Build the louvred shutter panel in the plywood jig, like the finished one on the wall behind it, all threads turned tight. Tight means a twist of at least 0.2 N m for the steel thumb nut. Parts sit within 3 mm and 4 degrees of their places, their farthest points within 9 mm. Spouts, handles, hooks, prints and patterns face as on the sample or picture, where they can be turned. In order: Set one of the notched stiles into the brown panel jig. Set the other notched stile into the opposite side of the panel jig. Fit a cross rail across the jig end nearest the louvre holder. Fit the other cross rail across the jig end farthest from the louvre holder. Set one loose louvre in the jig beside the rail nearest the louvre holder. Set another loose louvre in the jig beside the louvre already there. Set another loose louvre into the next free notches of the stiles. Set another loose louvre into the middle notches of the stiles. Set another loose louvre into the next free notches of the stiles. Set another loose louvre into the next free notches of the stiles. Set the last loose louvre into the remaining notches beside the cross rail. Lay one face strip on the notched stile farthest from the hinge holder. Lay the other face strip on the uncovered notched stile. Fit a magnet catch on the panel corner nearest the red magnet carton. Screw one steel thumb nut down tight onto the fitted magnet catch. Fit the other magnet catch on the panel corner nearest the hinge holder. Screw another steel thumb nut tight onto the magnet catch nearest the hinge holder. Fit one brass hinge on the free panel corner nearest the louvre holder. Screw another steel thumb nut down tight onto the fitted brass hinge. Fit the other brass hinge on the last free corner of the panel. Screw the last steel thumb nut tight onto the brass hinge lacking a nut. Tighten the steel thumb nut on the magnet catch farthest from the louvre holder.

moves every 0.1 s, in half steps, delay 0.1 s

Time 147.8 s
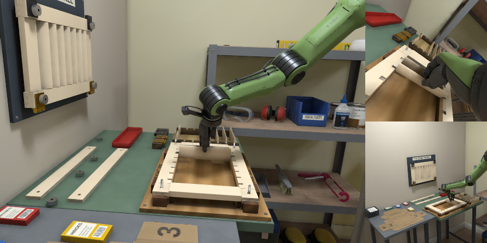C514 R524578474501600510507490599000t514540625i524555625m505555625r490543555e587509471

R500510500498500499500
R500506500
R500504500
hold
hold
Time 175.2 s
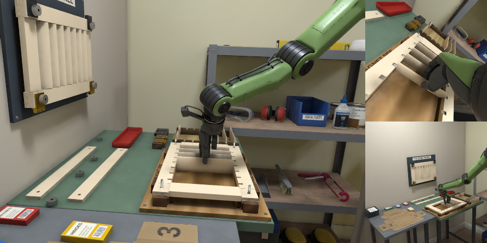C514 R523580454499600493506507600011t514533624i523560625m506560625r490542560e585502458

Rr500499505
Rr500499504
hold
R501490498e502492501
R501474498e502476501
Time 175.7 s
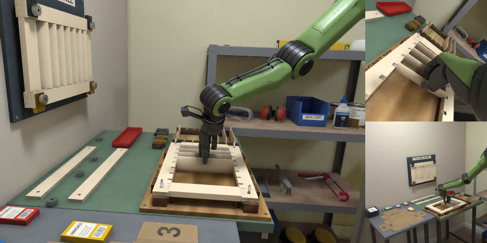C514 R523580454499600493506507600012t515533624i524561625m506560625r490540566e585502458

R502464501e500464500
R501466503e500464500
R502478501e500478500
hold
R500500500
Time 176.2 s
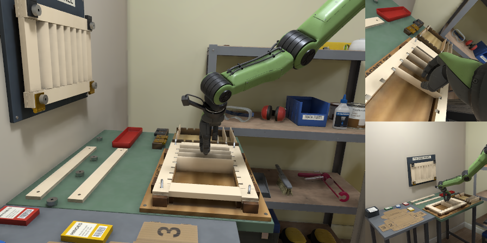C514 R523572454499600493506507600012t515533624i524561625m506560625r490540566e585495458

hold
hold
hold
R500492515503492503500t501503499
R499488529504482506500t501508498i499497499m500497499r500500499
R502488547508472509500t501503500i500499500m500499500r500500501
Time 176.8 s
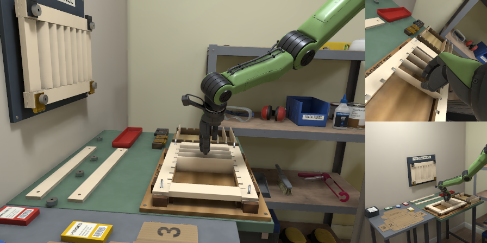C514 R523572455499600494504506600012t515534624i524561625m506560625r490540566e586496460

R509488557510466509500t501507498i499496499m500497499r500500499
R516494562510464507500t501512495i499494498m500494497r500500497
R518498562510464507500t500499500i500501500m500500501r500501500
R516500560508466507500t499500500i500501500m500499500r500501500
R516500560508464507500t500498501m500501500r500500497
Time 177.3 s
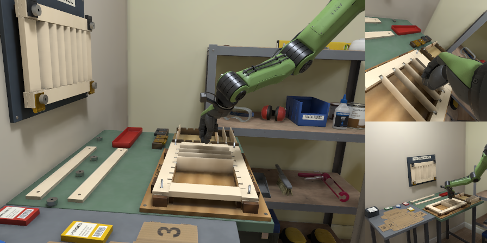C514 R525570470492600501473497596000t516545621i523556624m506555623r490540564e596500483

R516500560508464507500t500504499i500497500m500498499r500500497
R516500560506464506500t499493502i501501501m500502501r500499502
R517502558505464504500m500503502
R517502558506464502500
R515500557506464502500t500497501
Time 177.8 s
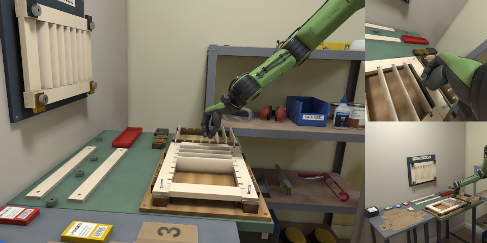C514 R530570487485599505443488581004t515538623i524558625m506557625r490540565e604494506

R515500559504462499500
R516500562503462497500
R515500564504464493500
R515500566505464491500
R513502569506464489500
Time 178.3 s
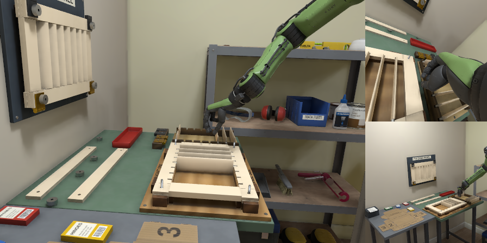C514 R534570503486599504418486556008t515535624i524558625m506558625r490540566e605478523

R513502576505466485500
R512500581506468483500
R512500592506468483500
R513504597504470482500
R519514586496474486500
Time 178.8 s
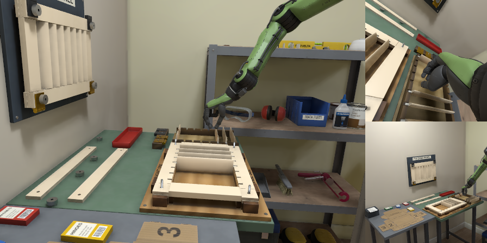C514 R538570525499600506404497526008t515535624i524558625m506558625r490540566e602462529

R525524571490478491500
R525526548491484495500
R519524527492490499500
R509514511
hold
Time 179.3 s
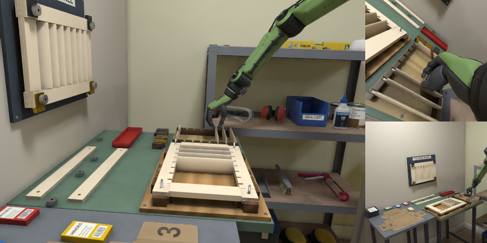C514 R544576541506600500401506508008t515535624i524558625m506558625r490540566e607468530

R499500497500500500500
hold
R501502498
R503512497499500502500
R506524496501500504500
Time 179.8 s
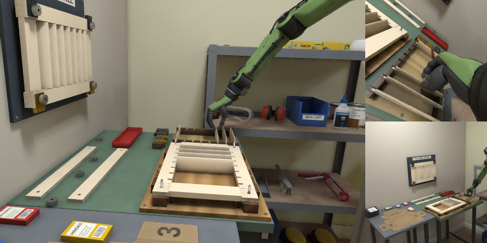C514 R544577542505600499400505508008t515535624i524558625m506558625r490540566e608469530

R505526497
R503520499501500504500
R501510498
hold
hold
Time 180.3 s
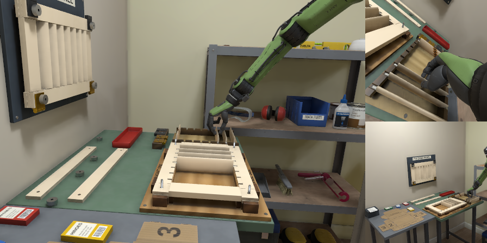C514 R545582541503600500400503508008t515535624i524558625m506558625r490540566e610476527

Rt500504500i500497500m500496500
Rt500505500i500496500m500495500
Rt500505500i500496500m500495500
Rt501500500i500495500m500500499
Rt501508497i499498499m500496498
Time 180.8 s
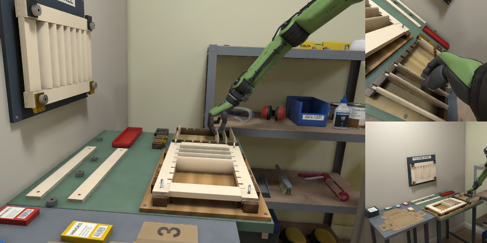C514 R545582541502600500400502508003t515537625i524556625m506556626r490540566e610476527

Rt502516494i498495497m500493496r500500497
Rt502522491i497492496m499491496
Rt502520492r500500497
R502500501500500500500r500500497
Rt502518493m500490495
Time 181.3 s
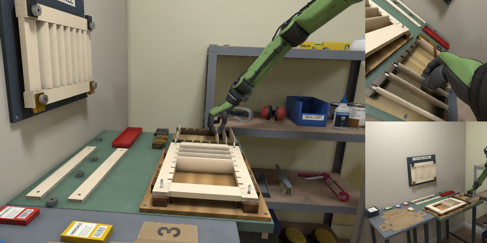C514 R545582541503600500400503508000t515540624i523555625m506555625r490540563e610476527

Rr500500497
R502498501
R500488500501500498500r500501497
R498474499501500496500
R498458499502500492500
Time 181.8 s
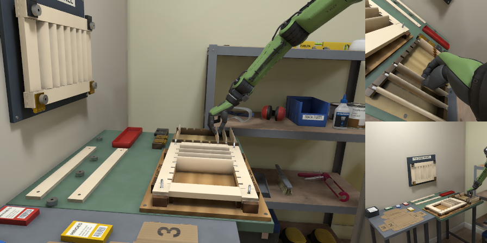C514 R545581541503600500400503508000t515540624i523555625m507555625r490540559e610475528

R495446496507502492500r500501498
R488450492512510495500
R483458486516520503500
R487468483516528509500r500502499
R491474482514528515500
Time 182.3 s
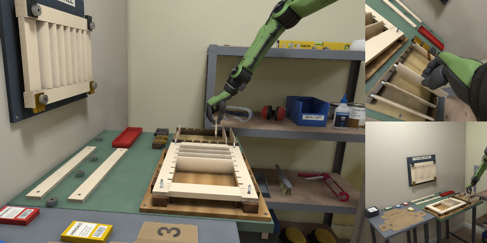C514 R542569540507599508402506516000t515540624i523555625m507555625r490542556e601458531

R497478484513528517500
R499480483513526519500
R499482477512526521500
R498482466510526522500
R499486439504524520500
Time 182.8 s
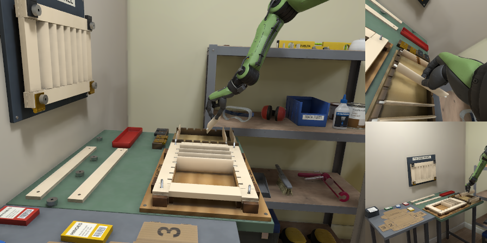C514 R540563535495598520410487541000t515540624i523555625m507555625r490544555e598455530

R497492413498524518500
R492496401493524517500
R486496399492526512500
R484498400491528510500
R481498402490532505500
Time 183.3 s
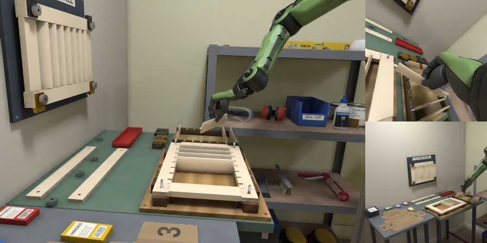C514 R538561513484596521425474561000t515540624i523555625m507555625r490544555e603470526

R481498410491534503500
R481498416489534501500
R481498421488532498500
R481498422489532496500
R482498425489532494500
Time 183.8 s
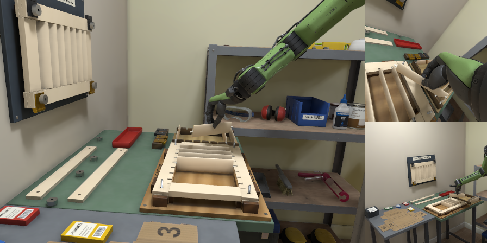C514 R532561489487598516448480583000t515540624i523555625m507555625r490544555e602492507

R482498425487532494500
R483498423487532496500
R481498422485532495500
R481498422485532495500
R483498421485532495500
